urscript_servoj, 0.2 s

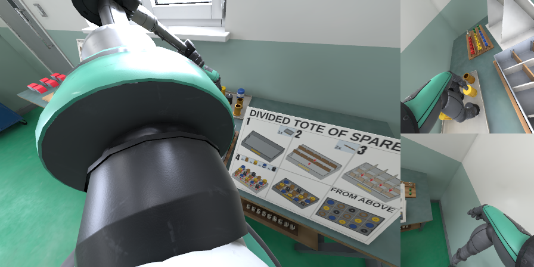R joints 10 124 32 102 117 -79 28, 417 -310 527, 1 0 -100, 100 0 1, 96, tips 15 -12 123, 21 106 124, 4 106 125, -13 107 122, -28 104 102. L joints 21 119 -67 85 1 51 76, 283 620 140, 1 -1 -100, -87 50 -1, 30, tips 14 -16 124, 15 -77 125, 6 -44 74, -10 -40 66, -22 -40 60. Torso joints 281. Base. Head 71 48. Camera 62 74 532, 15 63 -76, 94 -33 -8
servoj([0.1719, 2.1624, 0.5525, 1.7869, 2.0351, -1.3828, 0.4884]) # right
rq_move(0) # right
set_thumb([0.015, -0.012, 0.123]) # right
set_index([0.021, 0.106, 0.124]) # right
set_middle([0.004, 0.106, 0.125]) # right
set_ring([-0.013, 0.107, 0.122]) # right
set_little([-0.028, 0.104, 0.102]) # right
servoj([0.3661, 2.0827, -1.1693, 1.4751, 0.0236, 0.8928, 1.3268]) # left
rq_move(176) # left
set_thumb([0.014, -0.016, 0.124]) # left
set_index([0.015, -0.077, 0.125]) # left
set_middle([0.006, -0.044, 0.074]) # left
set_ring([-0.010, -0.040, 0.066]) # left
set_little([-0.022, -0.040, 0.060]) # left
set_torso([0.281])
set_base([0.000, 0.000, 0.0000])
set_head([1.2340, 0.8439])

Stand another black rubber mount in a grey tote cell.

servoj([0.2800, 1.9897, -1.0738, 1.3240, 0.0109, 0.8343, 1.4579]) # left
rq_move(175) # left
set_little([-0.021, -0.040, 0.059]) # left
